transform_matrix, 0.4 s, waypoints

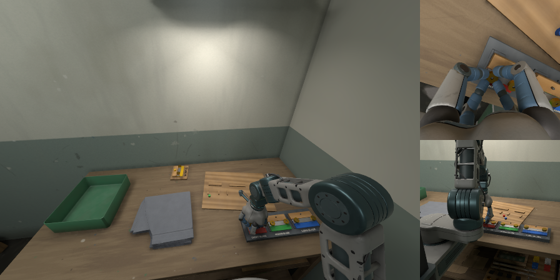R 370 -92 56, 0 0 -100, -35 -94 0, 17, tips 0 -15 155, 21 0 157, 0 21 157, -15 0 156. Base. Camera 29 153 770, 85 -10 -52, -12 -99 0
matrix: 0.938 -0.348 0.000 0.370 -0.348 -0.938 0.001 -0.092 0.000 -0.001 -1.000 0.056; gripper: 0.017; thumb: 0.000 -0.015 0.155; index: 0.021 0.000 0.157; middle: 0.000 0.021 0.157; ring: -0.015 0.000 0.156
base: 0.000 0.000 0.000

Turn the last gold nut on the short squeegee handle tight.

matrix: 0.936 -0.351 0.000 0.371 -0.351 -0.936 0.001 -0.094 -0.001 -0.001 -1.000 0.056; gripper: 0.036; thumb: 0.000 -0.028 0.155; index: 0.033 0.000 0.157; middle: 0.000 0.032 0.157; ring: -0.030 0.000 0.156
